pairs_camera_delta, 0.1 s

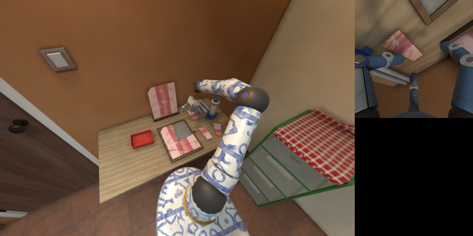R 106 -65 887, -8 47 88, -69 -66 30, 63, tips 0 -28 132, 53 31 147, -25 15 133. Base. Camera 1498, 0 -68 -74

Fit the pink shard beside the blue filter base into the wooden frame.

position x=+30 y=+8 z=+47 rotation rx=-10.8 ry=-9.4 rz=-11.3 grip=+1 thumb thumb_x=+0 thumb_y=+0 thumb_z=+0 index index_x=+0 index_y=+0 index_z=+0 middle middle_x=+0 middle_y=-1 middle_z=+0 | base forward=+0 left=+0 turn_left=+0.0
